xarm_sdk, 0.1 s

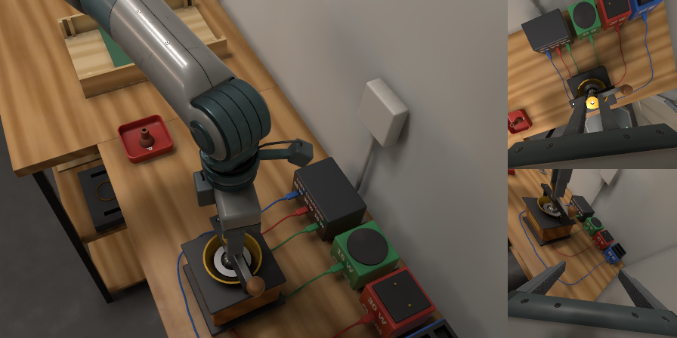R 579 -231 164, 71 31 -63, 65 -64 42, 128. L 614 22 183, 0 0 -100, -13 -99 0, 27. Camera 503 -313 831, 23 55 -80, 93 -36 2
right.set_servo_cartesian([578.9, -231.3, 164.2, 146.7, -40.7, 68.9])
right.set_gripper_position(850)
left.set_servo_cartesian([614.3, 21.7, 183.0, -179.8, 0.0, -7.2])
left.set_gripper_position(178)

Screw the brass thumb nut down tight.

right.set_servo_cartesian([579.0, -231.4, 164.2, 146.6, -40.7, 68.9])
left.set_servo_cartesian([613.5, 21.7, 182.9, -179.9, 0.1, -40.5])
left.set_gripper_position(0)
